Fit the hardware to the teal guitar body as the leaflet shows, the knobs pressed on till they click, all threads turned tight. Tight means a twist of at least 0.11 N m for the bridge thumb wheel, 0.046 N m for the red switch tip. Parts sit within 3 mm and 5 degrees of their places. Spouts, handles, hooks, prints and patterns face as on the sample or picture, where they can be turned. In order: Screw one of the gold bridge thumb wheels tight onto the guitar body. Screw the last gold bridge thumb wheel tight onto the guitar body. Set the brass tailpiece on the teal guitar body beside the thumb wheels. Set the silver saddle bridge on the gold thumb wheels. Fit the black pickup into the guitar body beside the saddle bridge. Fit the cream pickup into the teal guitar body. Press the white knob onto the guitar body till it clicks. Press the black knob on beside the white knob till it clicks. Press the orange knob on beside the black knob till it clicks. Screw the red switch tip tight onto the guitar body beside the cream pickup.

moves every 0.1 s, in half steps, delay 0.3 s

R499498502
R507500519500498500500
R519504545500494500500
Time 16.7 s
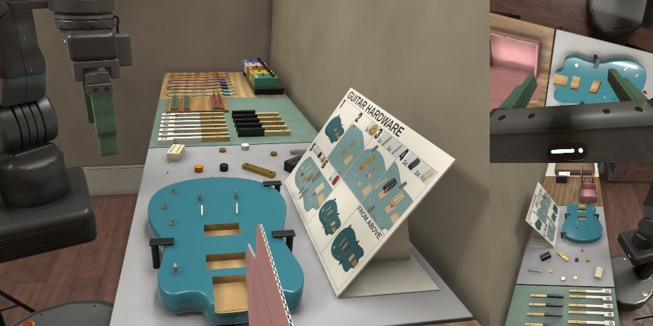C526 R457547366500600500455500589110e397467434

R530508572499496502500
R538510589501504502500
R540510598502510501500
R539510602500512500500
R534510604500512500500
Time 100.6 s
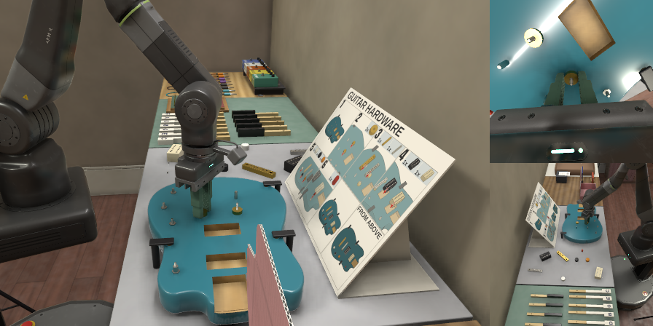C526 R480613423500600500449500414021e431478444

R498498499500612500500
R498498499500612500500
R498498499500610500500
R498498499500610500500
R498498499500612500500
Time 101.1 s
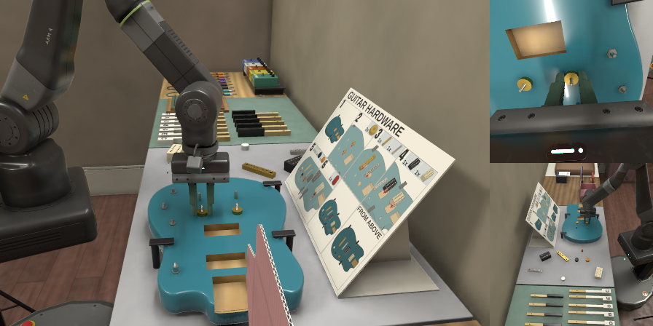C526 R480613423500600500400500501021e432478444

R498498499500612500500
R498498499498610499500
R498498499498610499500
R498498499500612500500
R498498499500612500500
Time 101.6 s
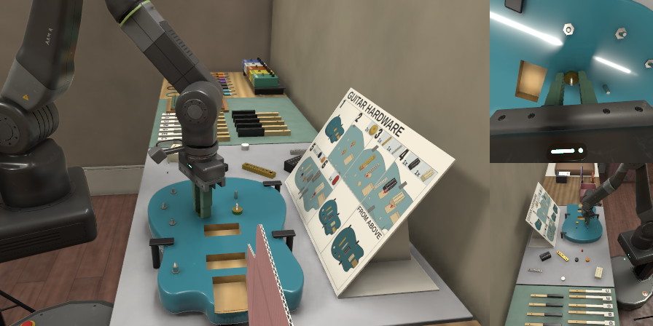C526 R480613423500600500450500587021e432478443

R498498499498610499500
R498498499498610499500
R498498499500610500500
R498498499500612500500
R498498499498612499500
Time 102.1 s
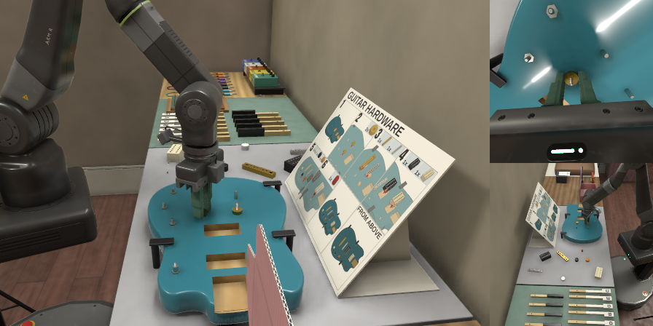C526 R480613423500600500550500587021e432478443

R498498499498610499500
R498498499500610500500
R498498499500612500500
R498498499500612500500
R498498501500612500500
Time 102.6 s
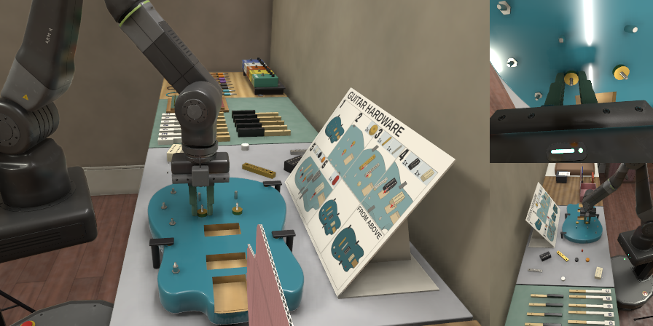C526 R480613423500600500600500501021e431478444

R499498502500612500500
R499500502500614500500
R498500499500606500500
R498500499500566500500
R498498499498526499500
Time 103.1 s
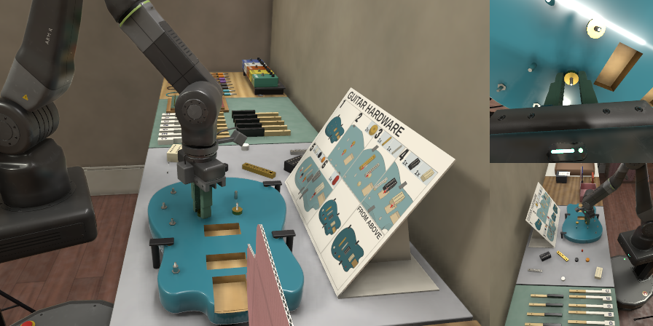C526 R480613423500600500552500414021e432478443

hold
hold
hold
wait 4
R499498498500504500513
hold
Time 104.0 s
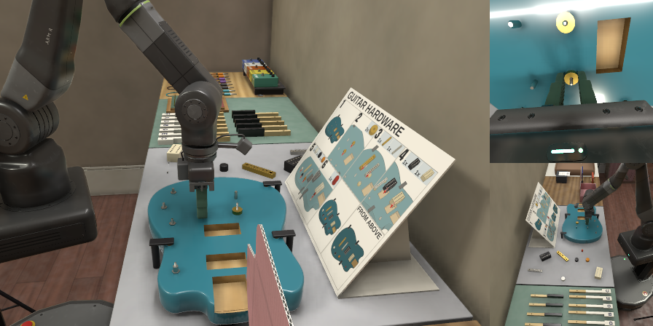C526 R480613423500600500515500401020e432478444

hold
hold
hold
hold
hold
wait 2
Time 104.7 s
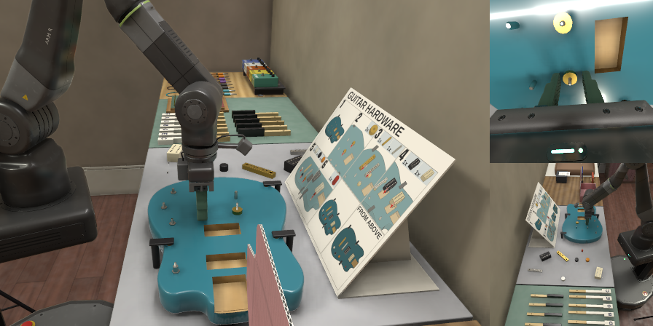C526 R480613423500600500513500401033e432478443

hold
R497500503
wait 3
R502466501501500490500
R505440505501500482504
R510442525507502475500
R519464545514504471500
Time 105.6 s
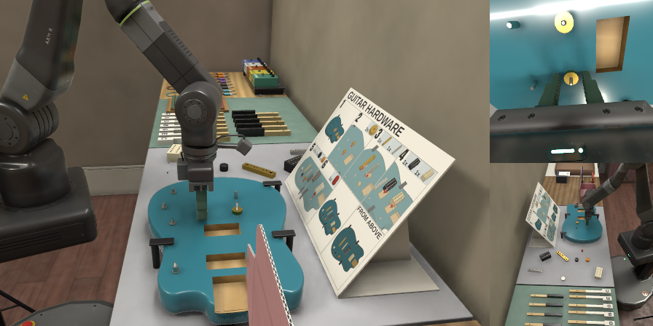C526 R480613423500600500513500401033e432478444

R524478556517506469500
R526486559517506467500
R526490563517508467500
R528492566517510469500
R530492572515510469500
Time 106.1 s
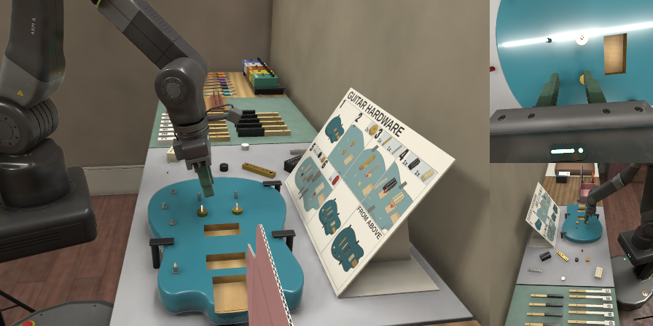C526 R484602431523597508511505401037e417471446

R532492575513512468500
R532494581508516469500
R534494582506516471500
R523496560503512480500
R512498532501508490500
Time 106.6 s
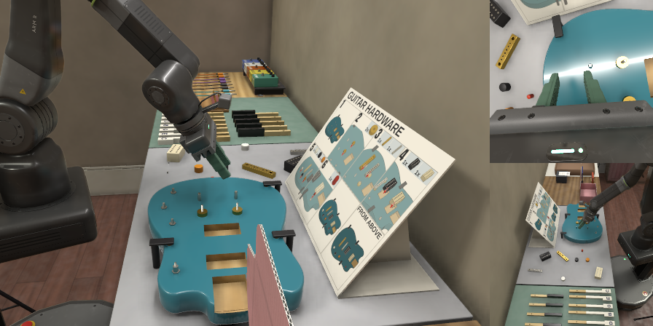C526 R492600449552584517505517402037e414470450

R505498518502504494500
R502498515499504496500e500502494
R507496521500504494500e502500486
R512492524500504494500e503500497
R511496522501504496500e504502509
